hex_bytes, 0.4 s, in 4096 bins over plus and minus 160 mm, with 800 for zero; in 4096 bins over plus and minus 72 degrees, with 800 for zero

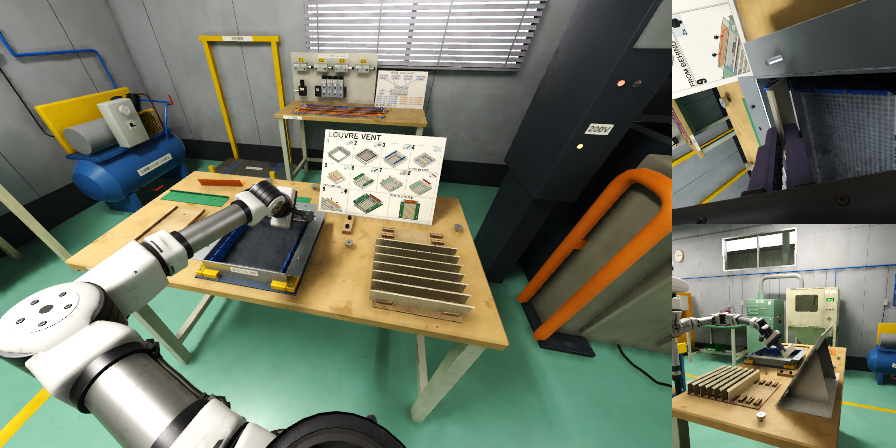R -135 461 624, 11 70 70, -15 71 -69, 6. Base. Head 0 39. Camera 551, 0 63 78, 100 0 0

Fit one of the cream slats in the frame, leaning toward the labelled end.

7F08DD83A8078297F5FFF800800800800800
